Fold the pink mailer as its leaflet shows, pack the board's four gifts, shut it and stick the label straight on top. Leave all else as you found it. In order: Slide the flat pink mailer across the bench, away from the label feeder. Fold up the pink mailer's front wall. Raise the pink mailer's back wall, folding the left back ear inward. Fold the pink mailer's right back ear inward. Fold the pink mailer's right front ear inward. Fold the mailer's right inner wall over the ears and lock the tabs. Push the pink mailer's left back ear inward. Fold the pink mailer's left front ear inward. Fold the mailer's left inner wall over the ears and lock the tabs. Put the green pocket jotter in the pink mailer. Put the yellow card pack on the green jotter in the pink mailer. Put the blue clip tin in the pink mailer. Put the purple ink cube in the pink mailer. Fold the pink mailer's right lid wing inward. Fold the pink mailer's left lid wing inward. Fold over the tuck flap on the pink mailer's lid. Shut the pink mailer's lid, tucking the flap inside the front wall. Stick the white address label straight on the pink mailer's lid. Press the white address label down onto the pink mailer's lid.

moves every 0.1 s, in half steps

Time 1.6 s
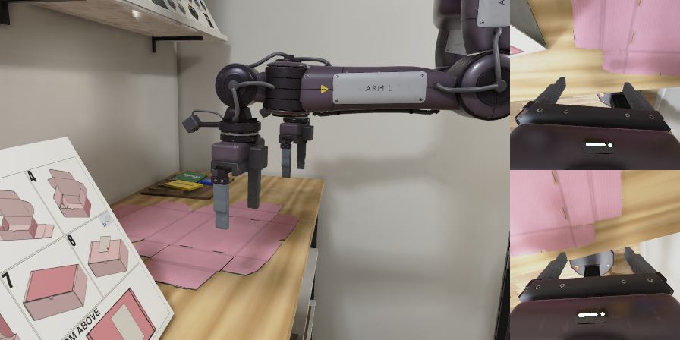C512 R526556503500600500541500591110e617499500 L493556412500600500541500591110e583499397

R502498501 L502498501
B497504501
B489512503
B481520505
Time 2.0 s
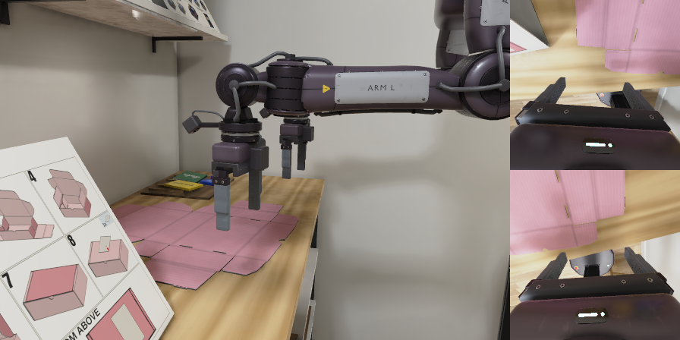C512 R526556500500600499540500592110e617499498 L494556409500600499540500592110e584499394

R506496490 B480520505
B488513504
hold
hold
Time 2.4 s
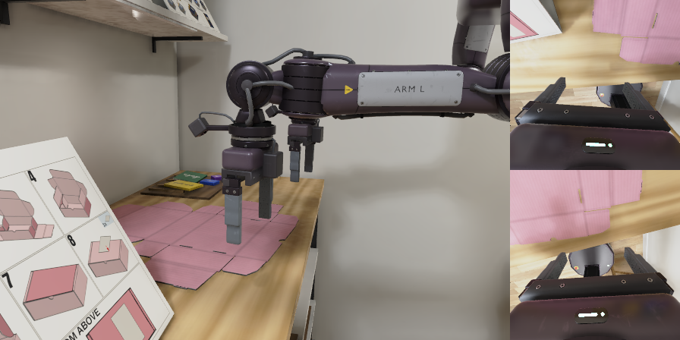C512 R529555490500600501539499592110e619499490 L498556398500600501539499592110e587499386

L495500518
hold
hold
hold
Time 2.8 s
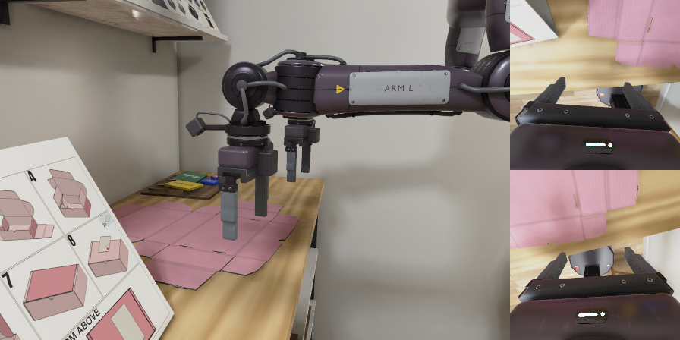C512 R528556492500600500539500592110e619499490 L497556401500600500539500592110e587499386

hold
hold
hold
hold
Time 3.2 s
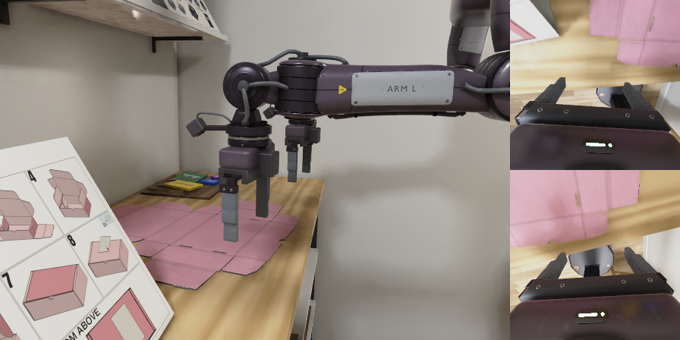C512 R528556492500600500539500592110e619499490 L497556400500600500539500592110e587499386

hold
hold
hold
R497498501501498503500
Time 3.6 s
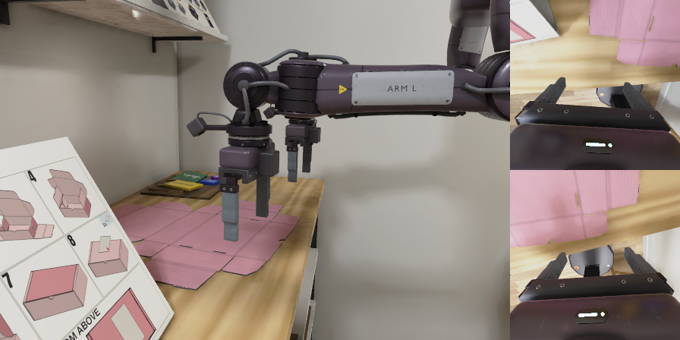C512 R528555492500600500539500592110e619499490 L497556400500600500539500592110e587499386

R480496507505490507500
R454490513510480515500
R427482519517468523500
R408474522525454530500
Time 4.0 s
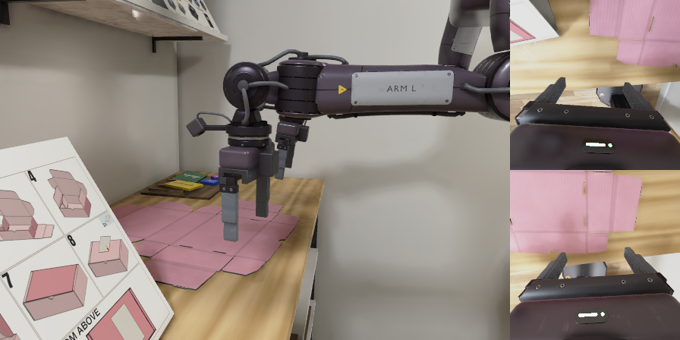C512 R516553495486599509521494598110e615498495 L497556400500600500539500592110e587499386

R394468526531444535500
R389462527534436537500
R390462533538430535500
R399464537541428530500e448454588
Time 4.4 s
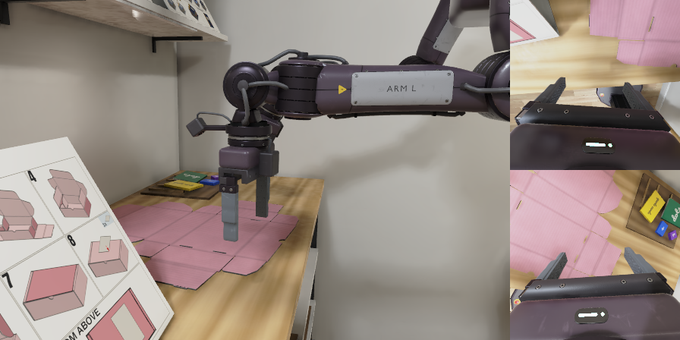C512 R491546501454587519477468592110e605493512 L497556400500600500539500592110e587499386

R413468545541426525500e452444590 L502498501
R431474558540430518500e461438586
R452480569539436513500e469434579
R469484579536442506500e476434571
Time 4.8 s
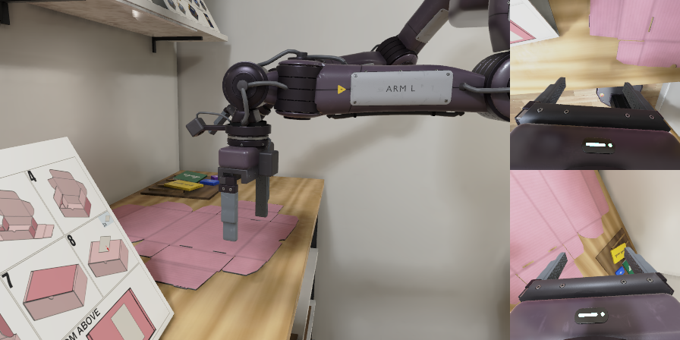C512 R477541514435575516444440556110e597480530 L497556400500600500539500592110e587499386

R484488583530452500500e483438559
R495490579523462499500e487446548
R501490567517472498500e491454536
R505492549513482498500e494468524
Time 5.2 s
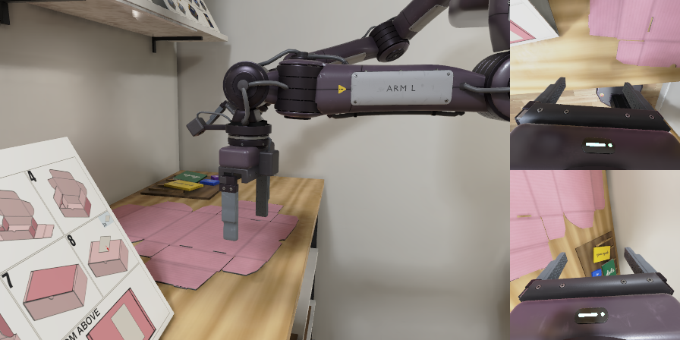C512 R475539531433573510432433529110e595468542 L497556400500600500539500592110e587499386

R505494528507490499500
R503498511503496499500
R502496501
hold
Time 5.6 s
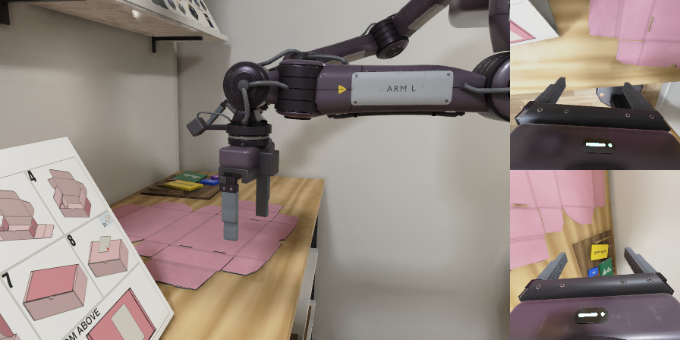C512 R476539533433573510430433526110e595465544 L497556400500600500539500592110e587500386

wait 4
R504496497
hold
hold
hold
L500498500
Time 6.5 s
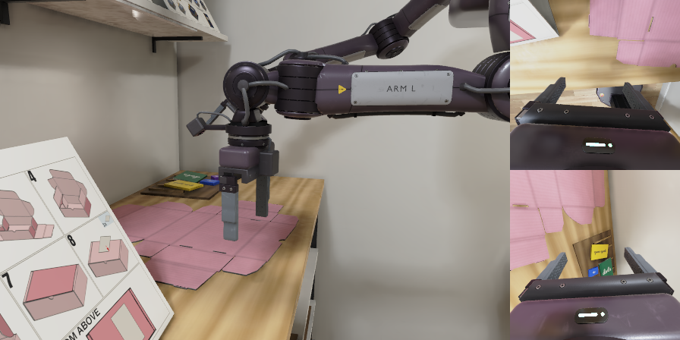C512 R476539533433573510430433526110e595465544 L497556400500600500539500592110e587500386

L488496509500500504500
L468492524500502512500
L446484543501504519500
L428476563502504524500
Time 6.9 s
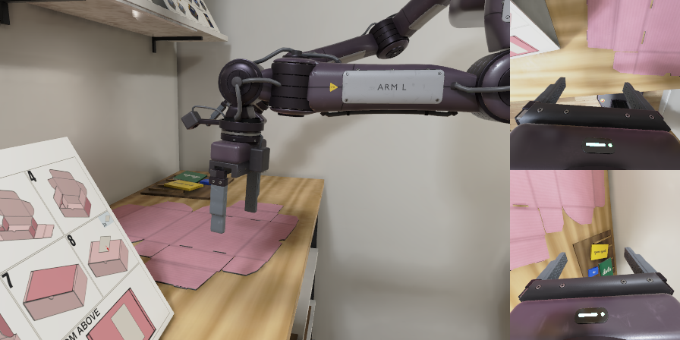C512 R476539533433573510431433526110e595465544 L490554406492600500540503591110e583500385

L413466582506506531500e444496494
L406456599509508537500e434492491
L403448615514508540500e427488491
L406444626518510542500e418484491
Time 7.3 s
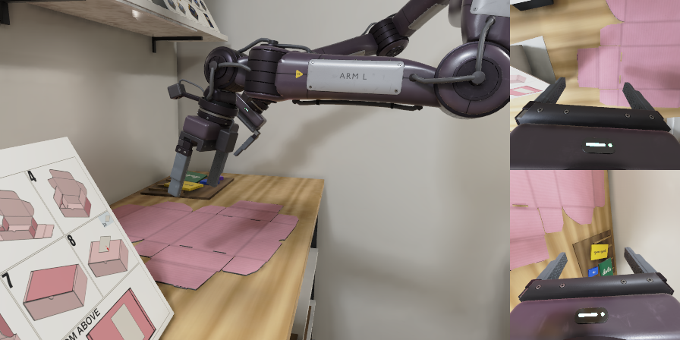C512 R476539533433573510430433526110e595465544 L470545427467594507543508590110e570498383

L417440632521514539500e413478488
L433444632526516535500e411470487
R503498499 L450452623530518528500e410462484
L466466605529518518500e411454482
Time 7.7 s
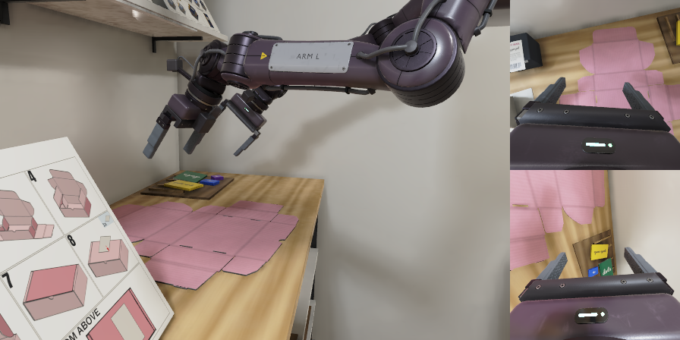C512 R476539533433573510431433526110e595465544 L454534455446580527551505586110e551492380

L478482580527518508500e415446480
L486496549523516499500e419440477
L488510516519512490500e426438477
L489522482515506481500e433436476
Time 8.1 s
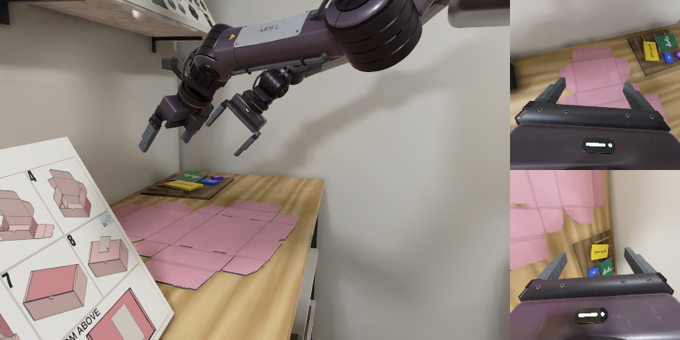C512 R476539533433573510430433526110e595465544 L449533468449573546560492580110e534480374

L489526455511500476500e443434475
L485524432507494472500e451434477
L485522416505490471500e459438479
L485516409502486471500e467446481
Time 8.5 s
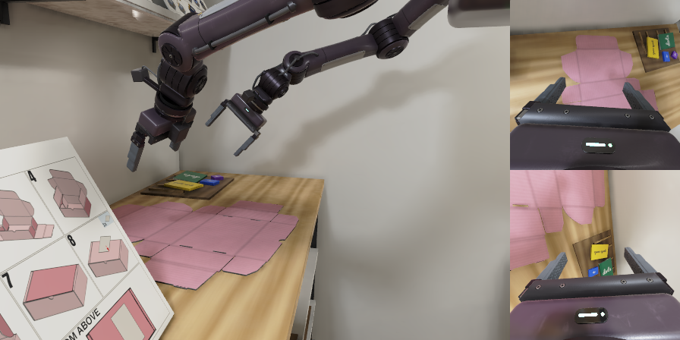C512 R476539533433573510430433526110e595465544 L446539454462579549553476581110e524466367

L485510409501484473500e476454486
L487504417499482477500e480460491
L492500432499484481500e481468496
L497498448499488486500e489478499
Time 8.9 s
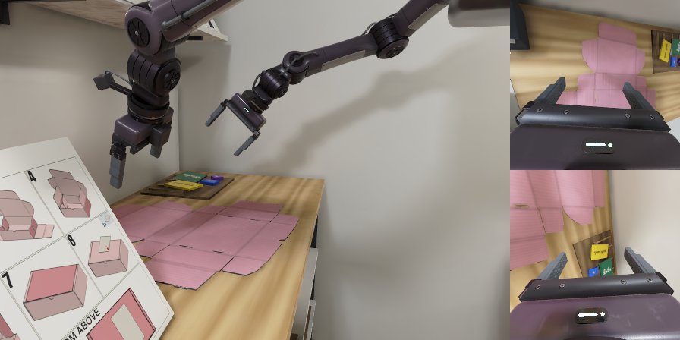C512 R476539533433573510430433526110e595465544 L442541436471585545537467587110e520457362

L498498467500492491500e494490503
L501498487e495496509
L504498497498500499500
hold
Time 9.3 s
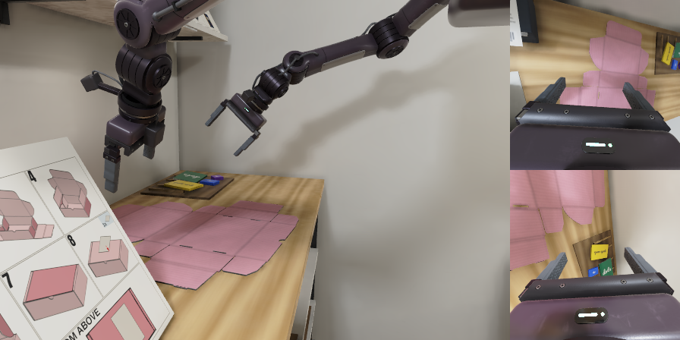C512 R476539533433573510430433526110e595465544 L442541432473586544533466588110e520455361

L503498502
hold
R503504499e491506495 L504504500e497508510
R503518499e491520495 L503518499e498522508
